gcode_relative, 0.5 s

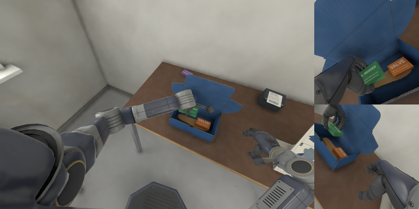R 437 -306 913, 21 4 -98, 96 18 21, 68, tips 14 5 124, 21 88 126, 4 88 125, -12 89 122, -28 89 109. L 563 -21 902, 5 -1 -100, -99 16 -5, 50, tips 15 -13 124, 21 -78 125, 4 -78 126, -12 -79 122, -27 -75 109. Base. Camera 106 22 1481, 59 18 -79, 30 -96 0

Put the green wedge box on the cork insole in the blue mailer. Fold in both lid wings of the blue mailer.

T1 G91 G1 X0.0 Y-0.7 Z0.2 A0.0 B0.0 C0.0 S68.3
T2 G91 G1 X6.1 Y-0.2 Z-77.9 A0.2 B2.4 C-1.3 S35.4
